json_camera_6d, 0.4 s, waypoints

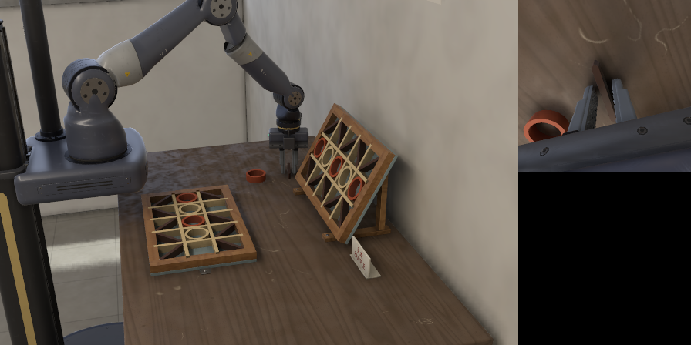R 86 -11 1846, 2 92 40, 100 -1 -3, 22. Base. Camera 755, -2 -91 -41
{"arm": {"position": [0.086, -0.011, 1.846], "rotation": [0.025, -0.400, 0.916, 0.999, -0.009, -0.031], "gripper": 0.022}, "base": [0.000, 0.000, 0.000]}

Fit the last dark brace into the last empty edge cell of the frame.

{"arm": {"position": [0.087, -0.011, 1.846], "rotation": [0.025, -0.407, 0.913, 0.999, -0.010, -0.032], "gripper": 0.000}, "base": [0.000, 0.000, 0.000]}
